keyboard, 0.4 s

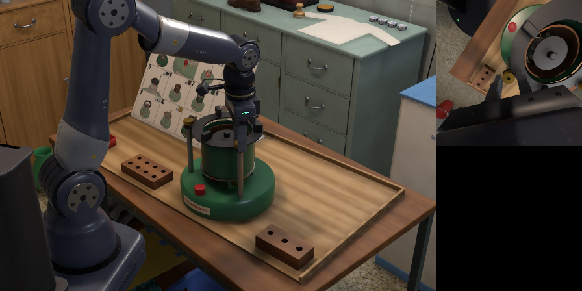R 39 722 1230, 0 100 0, -20 0 98, 32. Base. Camera 946, -1 51 86, 100 2 0

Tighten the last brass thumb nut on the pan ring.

> f1 e39 x11
